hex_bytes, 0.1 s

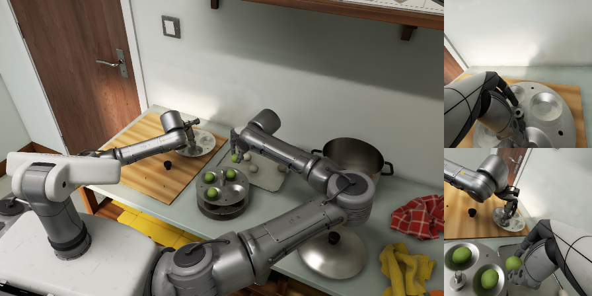R 44 801 915, -13 99 -4, -35 -1 94, 15, tips 15 27 134, 16 69 136, 7 47 74, -11 45 66. L -127 922 1148, 33 94 6, 18 0 -98, 18, tips 16 -26 122, 17 -74 124, 7 -47 80, -11 -43 71. Base. Camera 1768, 0 64 77, 100 1 0

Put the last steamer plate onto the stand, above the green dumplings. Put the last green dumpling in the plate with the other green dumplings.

867704843800800800FFF800800800800800800800800800800800800800800800800800800D3A800800800800800800800800800800800800800800800
